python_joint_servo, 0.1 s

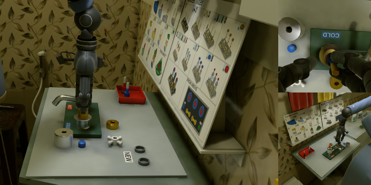R joints 128 34 -111 131 -69 24 80, 552 -102 110, -1 2 -100, -28 96 2, 22, tips 0 -25 176, 15 20 176, -15 20 176. Torso joints 506. Camera 816 -1072 510, -9 94 -33, 99 13 10
arm.servo_j([2.228, 0.586, -1.941, 2.288, -1.205, 0.418, 1.395])
arm.gripper.move(0.022)
arm.move_thumb(0.000, -0.025, 0.176)
arm.move_index(0.015, 0.020, 0.176)
arm.move_middle(-0.015, 0.020, 0.176)
torso.move(0.506)

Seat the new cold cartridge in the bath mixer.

arm.servo_j([2.233, 0.566, -1.961, 2.289, -1.205, 0.410, 1.404])
arm.gripper.move(0.034)
arm.move_index(0.015, 0.033, 0.182)
arm.move_middle(-0.015, 0.032, 0.182)
torso.move(0.505)
